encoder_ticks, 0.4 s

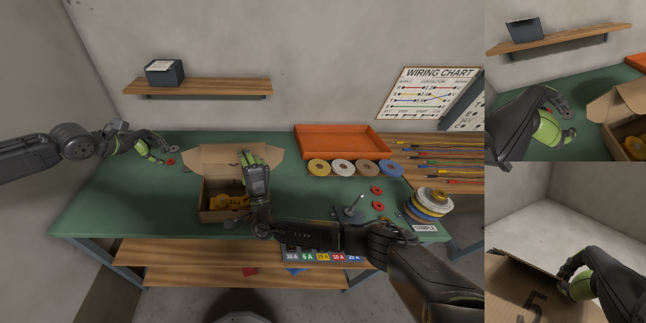R joints 46 26 -88 91 -91 -78 124, 538 -25 203, 97 22 8, -8 -2 100, 0, tips 16 39 123, 24 53 125, 8 55 125, -10 43 56, -22 41 51. L joints 103 64 -111 103 83 -29 53, 556 232 200, 9 -49 -86, -99 0 -10, 34, tips 15 -23 124, 24 -71 125, 6 -71 126, -10 -40 66, -21 -39 60. Torso joints 471. Base. Camera 103 -3 594, 72 -3 -69, -5 -100 0
2568,2341,1049,3083,1011,1163,3459,0,16,39,123,24,53,125,8,55,125,-10,43,56,-22,41,51,3215,2780,781,3215,2987,1723,2647,34,15,-23,124,24,-71,125,6,-71,126,-10,-40,66,-21,-39,60,471,0,0,2048

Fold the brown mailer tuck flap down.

2566,2392,1080,3235,1156,1238,3326,3,16,37,123,24,55,125,8,58,125,-10,42,56,-21,41,51,3214,2776,782,3215,2982,1723,2653,36,15,-21,124,24,-72,125,6,-72,125,-11,-40,66,-21,-40,60,471,0,0,2048
